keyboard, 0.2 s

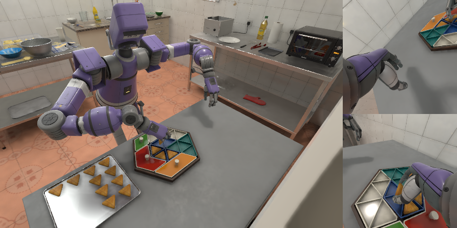R -31 643 639, 15 91 39, 93 0 -36, 28, tips 15 16 124, 15 74 125, 6 44 66, -10 42 58. L 226 594 877, 0 100 0, -36 0 93, 50, tips 15 -15 125, 24 -79 126, 7 -79 125, -10 -40 66. Base. Camera 1602, 1 62 79, 100 -2 0

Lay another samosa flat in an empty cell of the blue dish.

R> d20 f11 w16 i1 q3 x15 L> x1
